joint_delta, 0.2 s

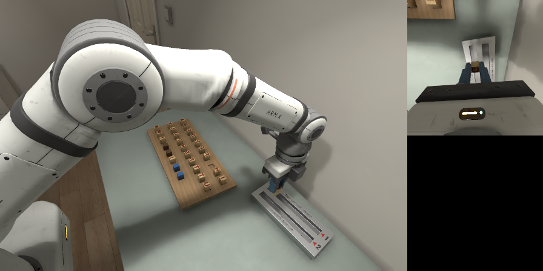R joints 7 48 73 0 59 81, 714 -80 941, 0 0 -100, 100 3 0, 19. Torso joints 511. Base. Camera 360 -267 1417, 39 65 -65, 87 -50 1

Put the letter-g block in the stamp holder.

R541542418501540445490 B500500500
